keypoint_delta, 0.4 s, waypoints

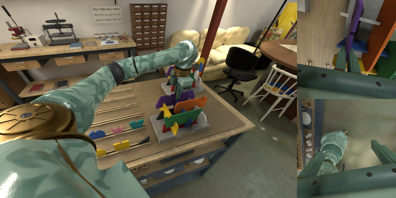R 413 229 -88, 0 100 0, 69 0 -72, 110. L 141 360 438, 0 100 -1, 30 -1 -95, 6. Base. Head 46 41. Camera 521, 0 66 76, 100 0 0

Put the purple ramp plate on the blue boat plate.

R500500500 L500504499499499506502499495 B500500500
